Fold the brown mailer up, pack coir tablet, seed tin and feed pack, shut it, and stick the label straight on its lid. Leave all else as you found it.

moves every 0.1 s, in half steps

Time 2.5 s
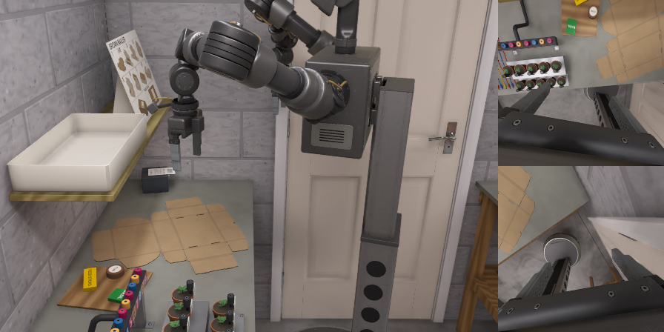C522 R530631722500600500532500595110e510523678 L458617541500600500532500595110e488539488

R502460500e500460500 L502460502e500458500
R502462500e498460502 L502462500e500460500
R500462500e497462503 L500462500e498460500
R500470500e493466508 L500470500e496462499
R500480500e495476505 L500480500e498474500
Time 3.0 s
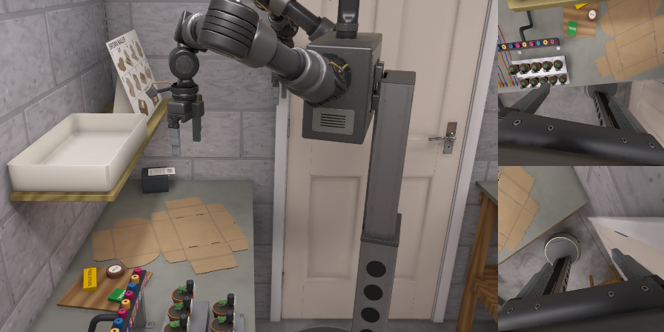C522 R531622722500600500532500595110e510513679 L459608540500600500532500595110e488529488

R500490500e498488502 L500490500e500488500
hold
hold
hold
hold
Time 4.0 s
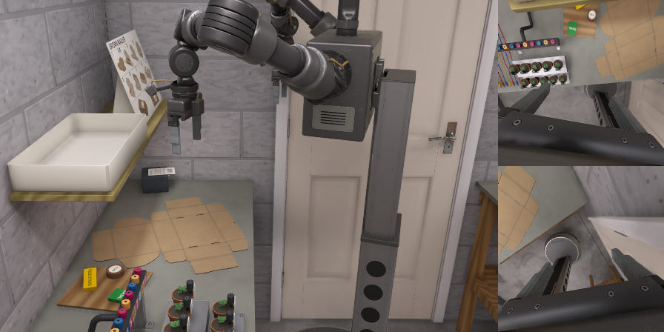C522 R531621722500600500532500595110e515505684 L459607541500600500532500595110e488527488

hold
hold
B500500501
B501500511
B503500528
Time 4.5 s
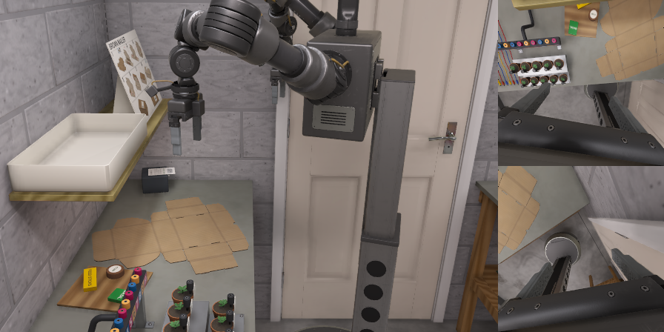C522 R528621721500600500530500595110e514504683 L460607538500600500530500595110e489527487

L502500498 B505500545
R497498495 B506500553
L498502492 B506500553
R497498497 B504500541
B502500524
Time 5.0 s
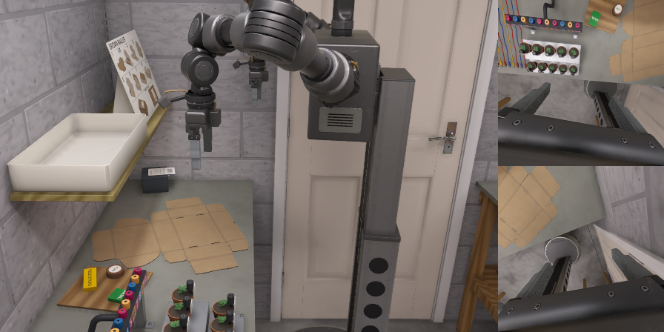C522 R506621709500600500513500599110e500504670 L471608517500600500513500599110e510527473

L504496509
R506502511 L503494512
hold
hold
hold
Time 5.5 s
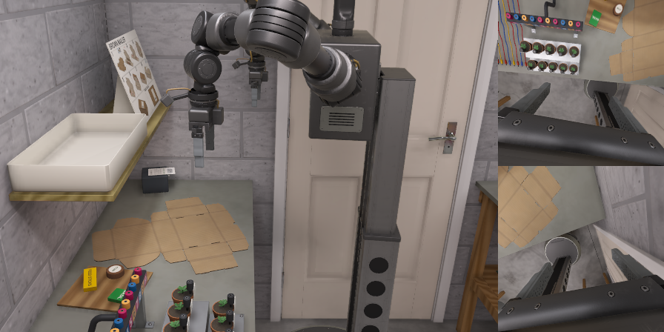C522 R506621711500600500513500599110e499504670 L472607518500600500513500599110e511527472

hold
hold
hold
hold
hold
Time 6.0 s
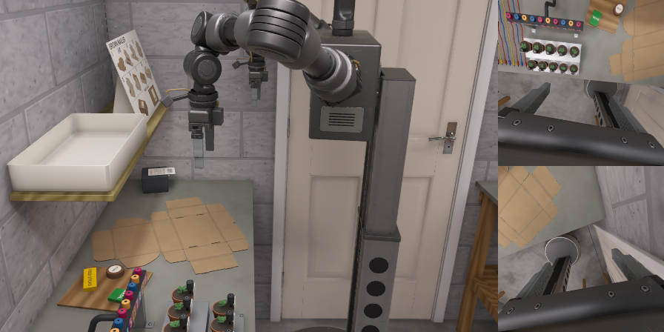C522 R506621710500600500513500599110e499504670 L472607518500600500513500599110e511527472

R458540513505494513460 L487524513501504504460
R416578527508486529460 L475546526502506510460
R395598535512482534460 L469558535503506512460
R392598540514480536460e434612533 L467558538503506512460
R393600536516474537460e433636511 L473558537505506513460e466542503
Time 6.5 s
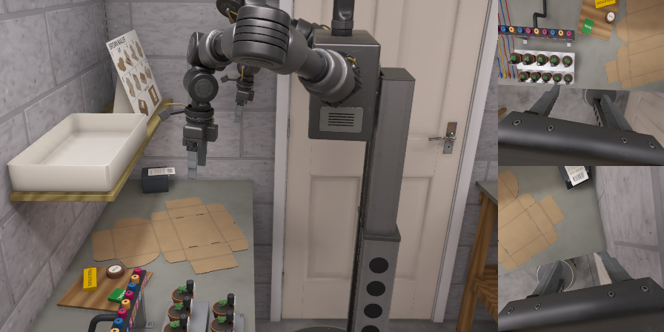C522 R484642718475596507499492600065e486523677 L465620525492600502518500598069e504531475

R398596529520468537468e446640504 L479558533505506515464e469556497
R398592518525460538500e460630505 L482560529508504517500e474558495
R395590515529454539500e472630504 L481560527508504517500e477558497
R392592513535444539500e479650490 L482560529506504519500e481562496
R393594507540436540500e490656492 L483562532507504521500e483560498
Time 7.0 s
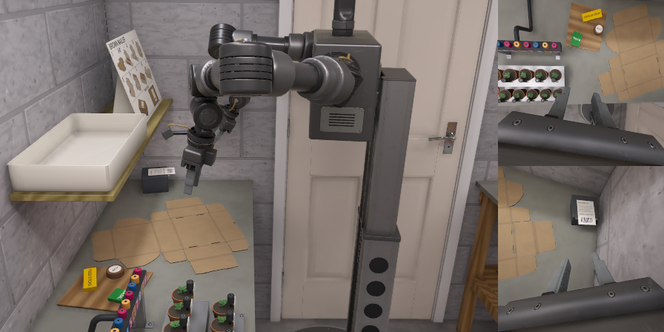C522 R457666723441580511466463587040e476559677 L460636533477597508522497597040e496546475

R396592492540430544500e503654505 L483560536507504523500e484550501
R402584474539430549500e517650513 L487558536508502525500e485546505
R414576453538432551500e530650508 L492554537508502525500
R422568435535432556500 L494552536508502525500
R437556426533432558500 L494548536507500523500
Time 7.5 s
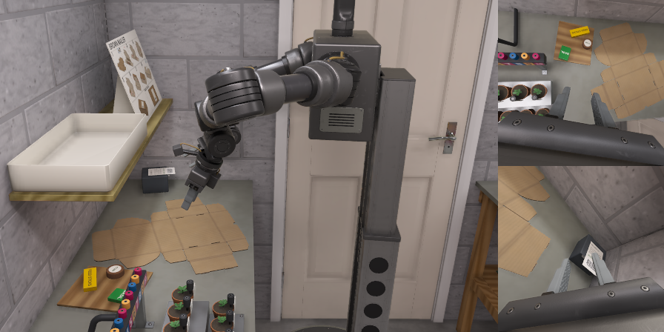C522 R433687713412545486453421539040e481598679 L457651543457589514525496597040e491559476

R454544420531432559500 L494546538507498523500
R471530416533430556500 L494544540508496525500
R488518417537428549500 L494544538505492523500
R504508417542426540500 L494542536501488522500
R513506419547424535500 L494546536499486523500
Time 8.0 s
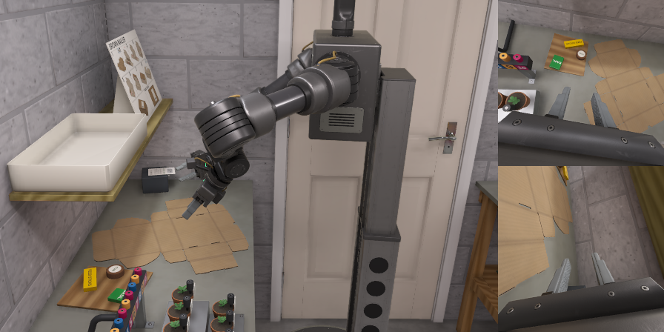C522 R428692692423521439484402486040e495623683 L455662553438578513518498598040e486576482

R520510432551426528500 L494550536496484521500
R525514445556426523500 L492550537496482517500
R529514465557428518500 L494544538497484513500e492588549
R533516484558430514500 L494538538496486509500e514596536
R534516505560430513500 L494540538495484505500e526602533
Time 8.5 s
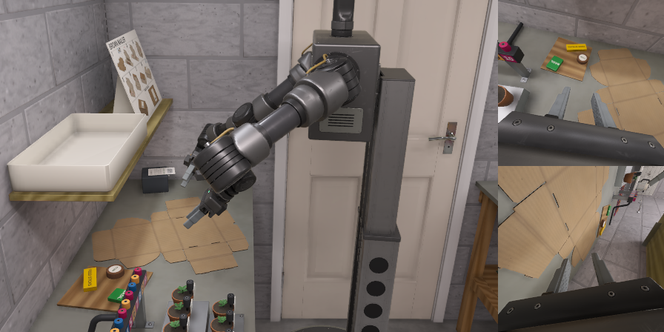C522 R435696682468550419526423442040e499630681 L453675562428570500503503600040e484601492

R532514517562430513500 L493544542495482503500e521594549
R531514530562434511500 L489548545496482501500e516586556
R527514537564436511500 L484546549498482498500e517580560
R520514537566436512500 L479548545499482496500e525578558
R513510530562440513500 L479546537499482494500e525566556
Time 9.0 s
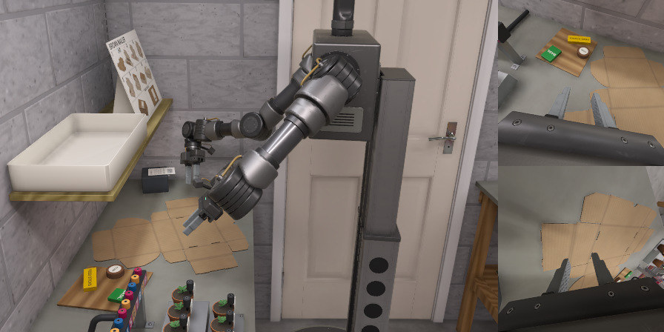C522 R442700690501588452571465438040e506636679 L449688573431571485486506599040e491624506

R507506515539462510500 L486530521499488496500
R501500504515486505500
R500500500502498500500
hold
hold
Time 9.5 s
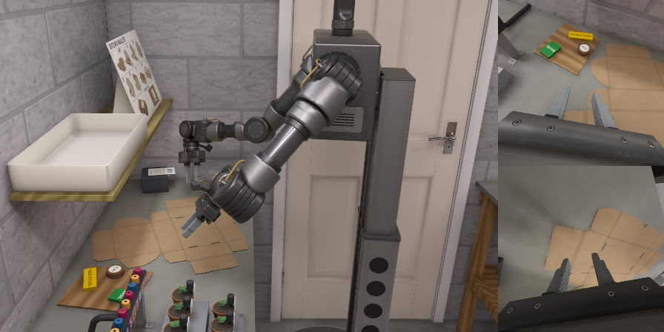C522 R443700691504593463578474443040e510639679 L448691575432572483482507598040e493629511

hold
R488506492521474514500 L497510505503498495500
R476512485543446527500 L492522510505496493500
R469512478550434530500 L490528510507496492500
R464508477549432528500 L490526510507496492500
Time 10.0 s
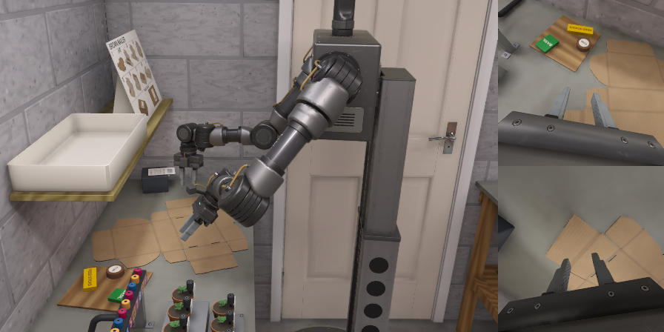C522 R437702688496600491596502473040e515643677 L446695577436575484480504598040e496633512

R458506478547428527500 L490528512507494492500
R458504476544426525500 L491526514505494493500
R456502477542426526500 L490526512505496493500
R455500473542426524500 L490526512507496492500
R453500471540424522500e502498545 L490526510507494492500
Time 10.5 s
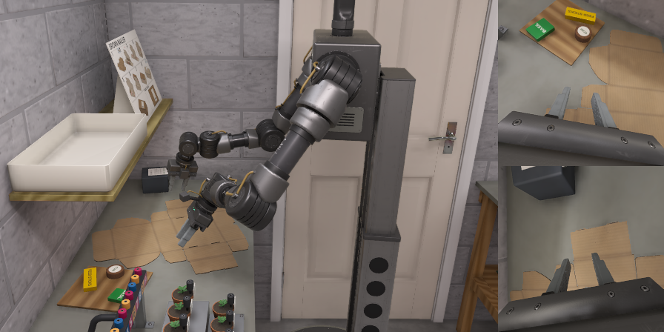C522 R426703681469593520588520544040e519646684 L444702580443581485475501597040e500639517

R451500472535422521500e498492548 L490526510507494492500
R453504473533420519500 L490526512505496493500
R455506473531418520500 L490526512505496493500
R459512470526416517500 L490526512507496492500
R463518469523416513500 L490526510507494492500
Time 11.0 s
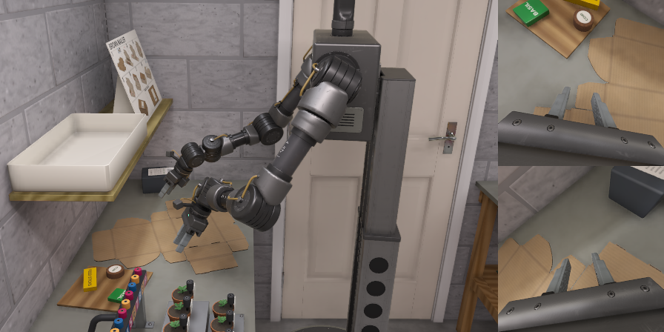C522 R415705673441580510530510595040e518643695 L441709583449585487471498596040e503643524

R466524468517414511500 L490526510507494492500
R477536470510414508500 L490526510505496493500
R489538476503430503500 L492520510505496495500
R498534482498450500500 L494514510
R502520489496472499500 L497508503502498498500
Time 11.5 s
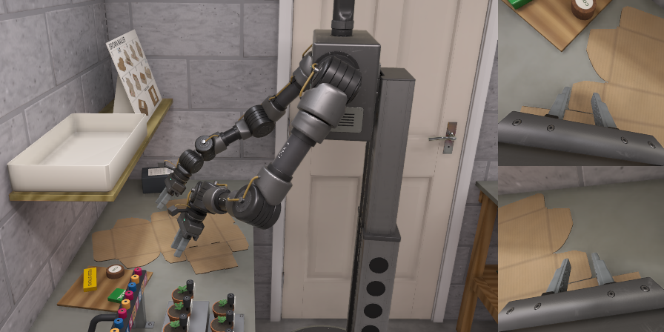C522 R411714667441578478469504595040e509636697 L439715586454588488467496594040e504645529

L500502498
hold
R500498500500500500500
hold
R500508498 L500508500
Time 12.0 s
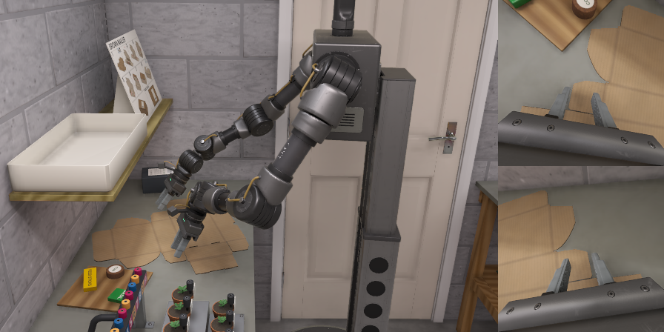C522 R411715667442578476467504594040e508635697 L439715585455588488467496594040e504645530

R502524498 L502524498
R502532498 L502530498
R500526498 L502526498
R500516498 L500516502e491494504
Le492496502
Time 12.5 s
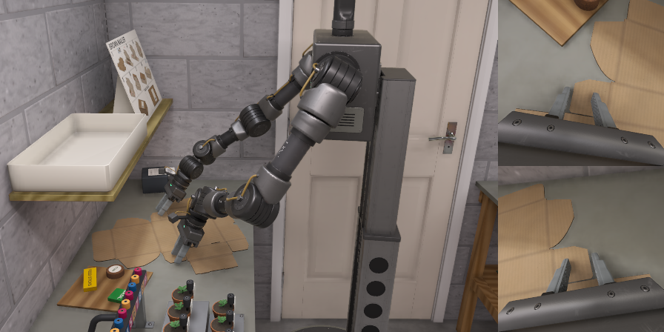C522 R411720666441577476467505594040e505634691 L439720585454588488467496594040e503645531

hold
hold
hold
R511506502503504493500 L498506498502504498500
R521508504504508489500 L492506493501510496500
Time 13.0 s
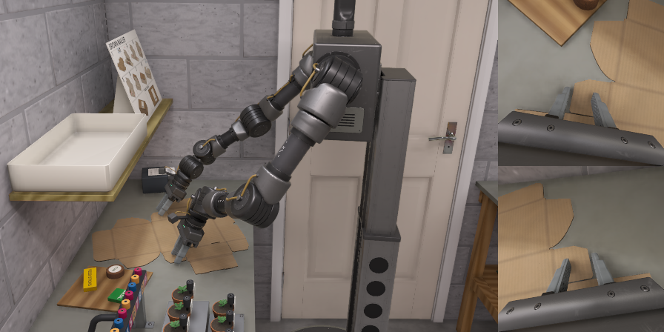C522 R412720666442579478469505595040e505634691 L439721585455589490469495595040e503645530

R533508503504514483500 L487506488500516492500
R544510503505518478500 L482506485500520492500
R549510501507520476500e522514516 L482508483502522489500
R551510501507520476500 L482508483502522489500
R553510501505520474500 L480508484500522490500
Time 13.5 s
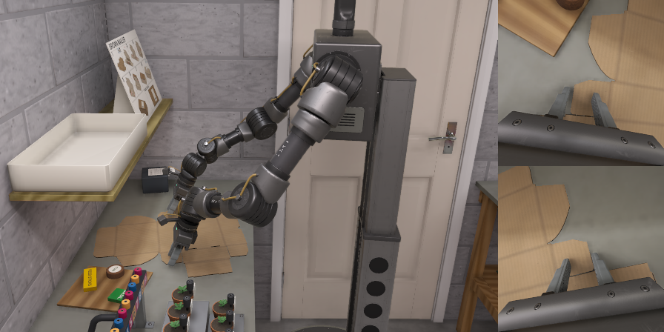C522 R423720667454588490487505599040e511638696 L435721583461592500487495599041e501643528

R553510499503520475500 L482506485498520490500
R543508499502516479500 L485506489498516492500
R533508499503512485500 L490506492499512494500
R520508500502506489500
L497506497498502498500
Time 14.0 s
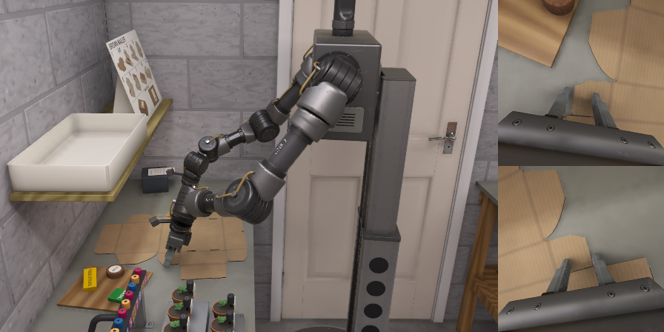C522 R430721666465594495499505600040e514640695 L433721581465594504498495600041e498641528

hold
R504506501
hold
R500504502500494498500 L500504498502496500500
R491498506494486499500 L502498498506486501500
R479498509494486499500 L503496497506484501500
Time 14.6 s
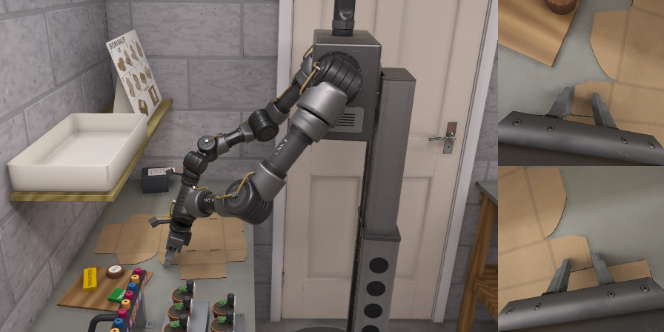C522 R430721667466594491494507600040e513639696 L433721581465594505494493600040e499641527

R470500513496492499500 L506500499
R476504503 L505504503502498500500
R488506490 L501508512
R496506480 L498506519
R498506482 L499504523
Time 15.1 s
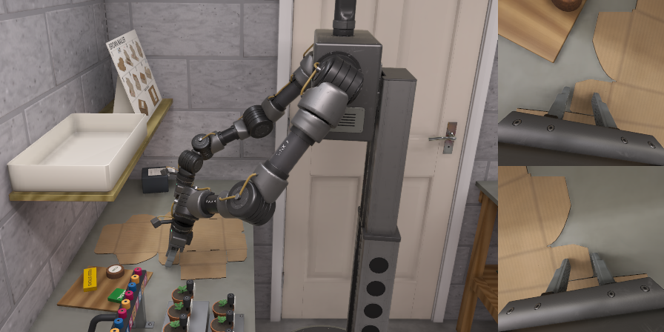C522 R426721666467594489491509599040e507635692 L434721582465594504490492599042e500642528

R500500490494500499500 L498500519508500500500
R499492494482500500500 L498492509519500502500
R499480494471498498500 L497480507529502504500
R500468492463498498500 L499468506538502504500e520498451
R502460489460500496500 L500458510542500503500e522496450
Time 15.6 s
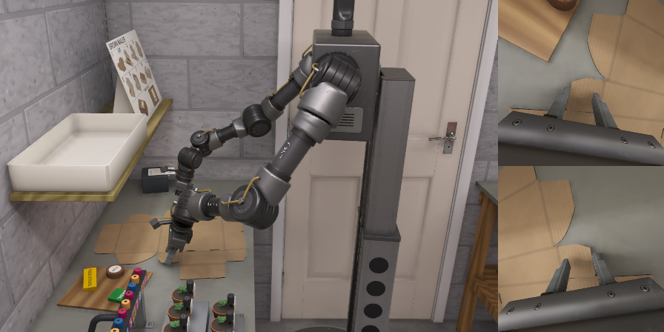C522 R425717666468591473491525596042e507634695 L433717583464591520490475596042e503642522

R503458485458500497500 L499456515542500503500
R503458477465500497500 L499458523536502504500
R503464469473498498500 L497464533527502502500
R505474456483498498500 L496472546517502502500
R506488441 L495486561
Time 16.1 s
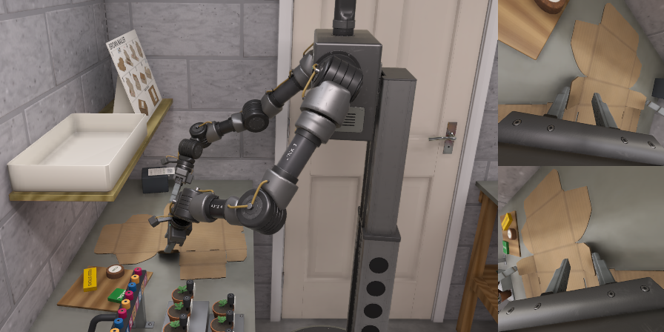C522 R426706662470582452492548588042e505632698 L433707587461583541491452588043e506642516

R507504429 L493502573
R508524423 L493520581506502499500
R508544423 L493544581
R507562431 L493564569
R505576450 L496576548
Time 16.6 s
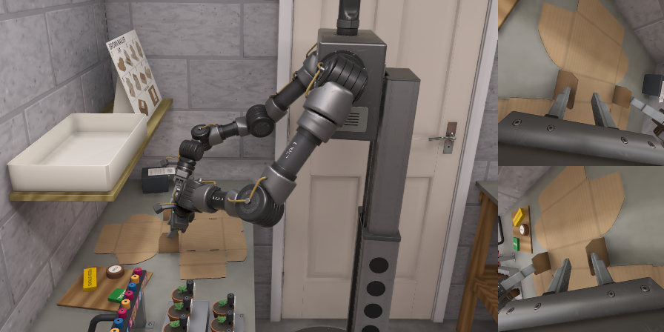C522 R429707646470582451491549587040e508636691 L433708603461582542492451587040e504645528

R493542457 L483534543
R506522472 L502522526
R513512483 L508512517
R508512492 L504510509
R499516496 L497516507
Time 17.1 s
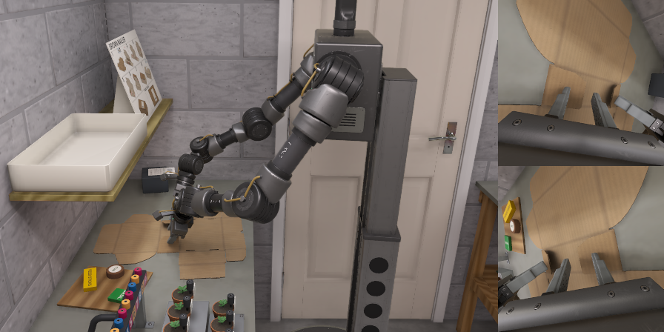C522 R429714639470581450491550586040e506635684 L431714610461581543492450586040e503645536

R495514497
L498508500
L502502500
hold
hold
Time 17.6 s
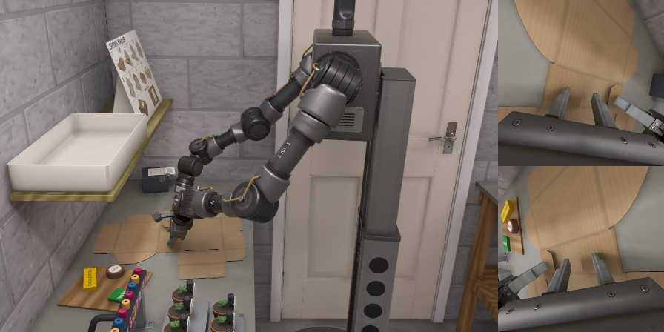C522 R428716638470582450491550586040e505635683 L431716611461581543492450586040e503645536

hold
hold
R494480518506500501500 L497480484493500497500e488490484
R486458540515500501500 L494458464483498498500e481484471
R484448565525500503500 L495446440475498497500
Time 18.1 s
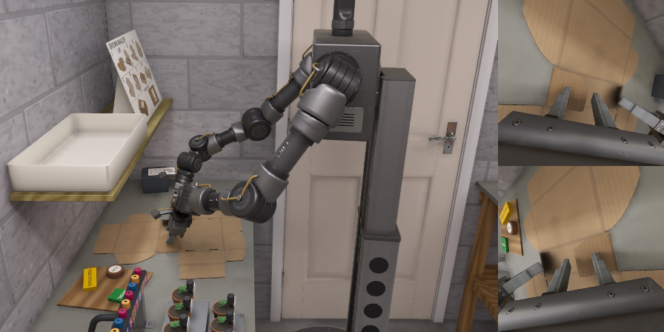C522 R427712642470584454491545589040e506636687 L430712607462584539491455589040e501644533

R496454575529500504500 L511454428471500496500
R538472561531500503500 L548470447469500497500
R580492540529500502500 L585490475471500498500
R598510536523500503500e586548549 L599506485482502502500
R591518543518502506500e585538553 L597516477493504506500
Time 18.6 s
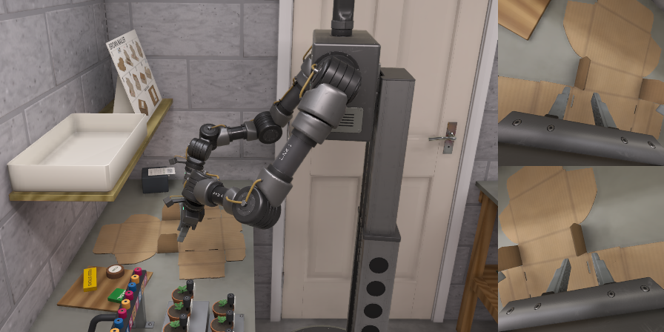C522 R438706656467592477491521597040e520644699 L444706596463591518491477597040e506646527

R588526546513502505500 L594524469497504507500
R583526543511502506500 L592526470499502506500e549502432
R584526545511500504500 L590526470497500503500e538496440
R586526545509500504500 L592526472492500502500
R587530542 L593528478487498499500
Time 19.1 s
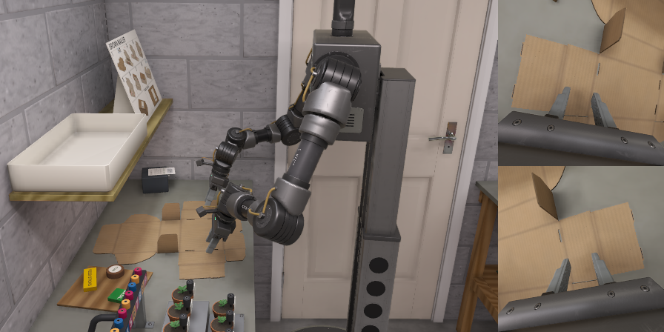C522 R461712668463592488491510599040e543650713 L469712588460590515493480598040e518646511

R584534537502498500500 L590532482485496497500
R567532524 L572532490487496497500
R547528510 L549528498489496496500
R525524503500500498500 L525524501493498497500
R508520498 L509520502
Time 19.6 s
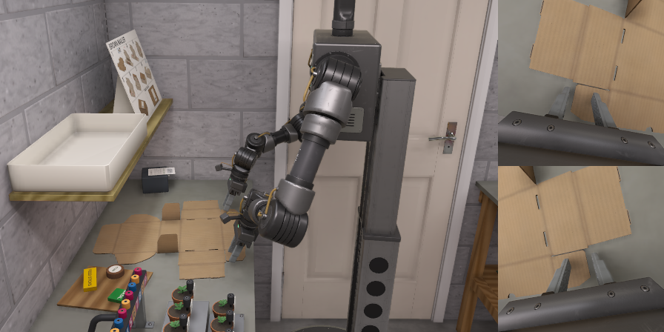C522 R476720674463592488490509599040e557650720 L485720586462592505490491599040e520647510

R502514491 L500512508
R502506483 L498506517
R501504477 L499504523
R502502479496498499500 L497502525
R499496488487498499500 L498494517514500499500e494492489
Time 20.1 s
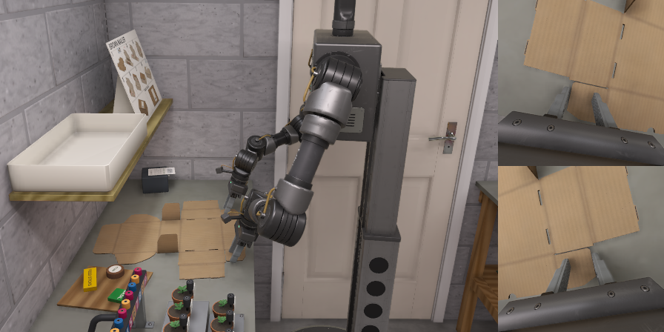C522 R477721671463592489490508599042e557650719 L485721589462592503490492599042e519648514

R499486494475500497500 L497486507527500500500e491478461
R499474494466500495500 L497474507535500503500e494470444
R500464492460500496500 L497462507540500506500
R501458487458500497500 L499456513542500505500
R504456481460498496500 L498454519540502504500
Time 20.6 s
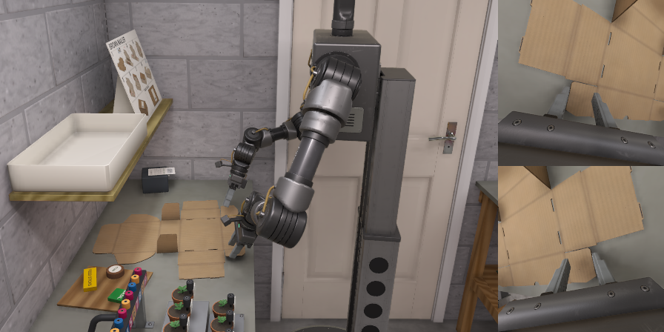C522 R477714671466587464491535593042e558648723 L485714589459587528490466593042e519641501

R502462473469498497500 L498458529533502503500
R504470462479498496500 L496466538523500503500
R505480448487500499500 L495478552515500501500
R506492435 L494490567
R508510423 L493506581508502498506e484530559
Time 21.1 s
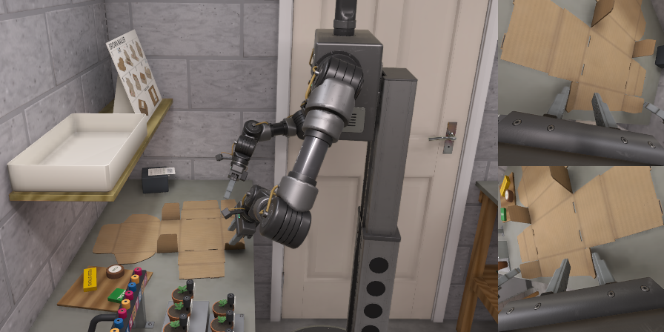C522 R477704664465581453492547588042e557647723 L484704595457582538490453588043e519641500

R509530418 L491526588e488534566
R507552421492496493500 L492550584507504496510e494536567
R505568438 L493570563501504494505
R496556454 L484550550
R501526465 L494524536
